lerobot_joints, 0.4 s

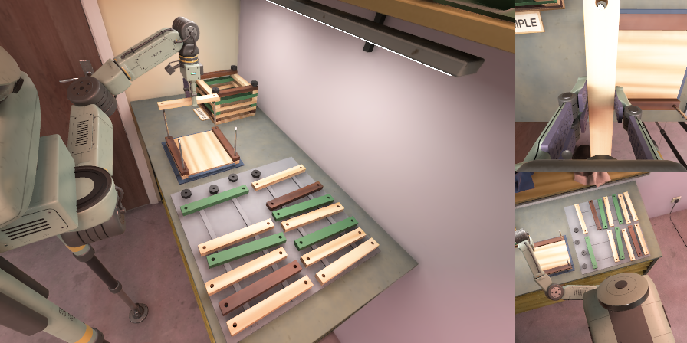R joints -85 109 73 69 -103 -112 11, 607 426 201, 0 0 -100, -1 -100 0, 29. Torso joints 618. Base. Camera 357 -448 674, 41 59 -69, 87 -49 10
{"j1.pos": -85.0, "j2.pos": 108.9, "j3.pos": 72.7, "j4.pos": 69.2, "j5.pos": -102.8, "j6.pos": -112.4, "j7.pos": 11.0, "grip.pos": 24, "t1.pos": 618.1, "forward.pos": 0.0, "left.pos": 0.0, "turn_left.pos": 0.0}

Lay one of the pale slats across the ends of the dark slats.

{"j1.pos": -87.3, "j2.pos": 108.0, "j3.pos": 76.8, "j4.pos": 73.7, "j5.pos": -104.4, "j6.pos": -107.3, "j7.pos": 9.8, "grip.pos": 16, "t1.pos": 618.2, "forward.pos": -0.1, "left.pos": -0.1, "turn_left.pos": 0.0}
